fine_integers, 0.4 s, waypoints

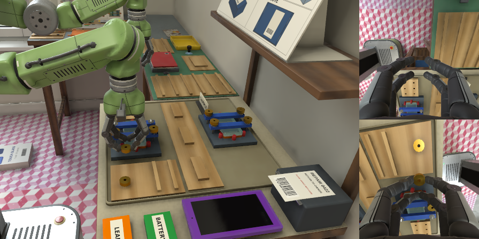R 430 -207 71, 0 0 -100, -99 11 0, 19, tips 19 -17 146, 18 18 146, -18 6 143, -18 -6 143. L 500 217 121, 0 0 -100, 100 -4 0, 21, tips 19 19 147, 18 -18 146, -18 -18 146, -18 18 146. Base. Camera 409 -824 512, 21 83 -52, 98 -21 5
43003,-20669,7075,20972,-23381,38,1873,1866,-1657,14637,1842,1816,14622,-1842,586,14278,-1842,-578,14269,49994,21673,12109,22619,21758,46,2069,1891,1881,14661,1842,-1789,14633,-1842,-1830,14633,-1842,1813,14609,0,0,0

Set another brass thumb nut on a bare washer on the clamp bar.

45416,-16107,8157,28557,-13274,165,426,1859,-334,14117,1842,-148,13889,-1842,-260,13900,-1842,263,13892,50022,21665,12099,22615,21754,43,2068,1891,1888,14659,1842,-1818,14640,-1842,-1792,14642,-1842,1836,14612,-3,-5,-1
